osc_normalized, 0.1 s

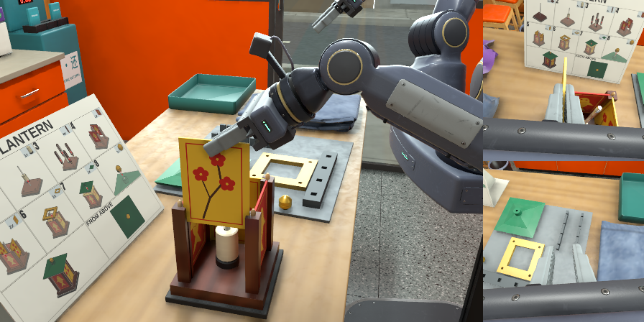R 351 -278 348, 71 2 -71, 3 -100 0, 24. L 557 379 297, 81 -14 -57, -18 -98 0, 3. Base. Camera 480 995 582, 5 -89 -45, -100 -6 -1

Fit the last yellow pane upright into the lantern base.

[0.000, 0.000, 0.000, 0.000, 0.000, 0.000, 0.57, -0.001, 0.002, -0.083, 0.000, 0.000, 0.000, 0.99, 0.000, 0.000, 0.000]
